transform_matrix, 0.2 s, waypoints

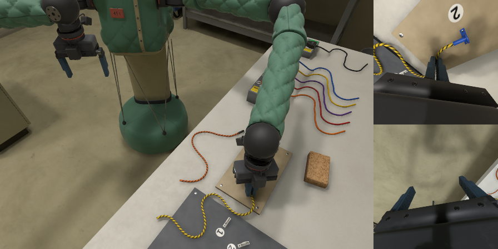R 640 -50 1034, 0 0 -100, 0 100 0, 110. L 967 451 825, 16 1 -99, -8 100 0, 5. Camera 1289 272 1502, -66 -1 -75, 2 100 -3
right matrix: -1.000 0.000 -0.002 0.640 0.000 1.000 -0.003 -0.050 0.002 -0.003 -1.000 1.034; gripper: 0.110
left matrix: -0.984 -0.080 0.161 0.967 -0.079 0.997 0.013 0.451 -0.161 0.000 -0.987 0.825; gripper: 0.005

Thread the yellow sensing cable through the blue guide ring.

right matrix: -1.000 0.000 -0.001 0.640 0.000 1.000 -0.002 -0.049 0.001 -0.002 -1.000 1.035
left matrix: -0.984 -0.080 0.158 0.959 -0.079 0.997 0.010 0.460 -0.159 -0.003 -0.987 0.826; gripper: 0.000
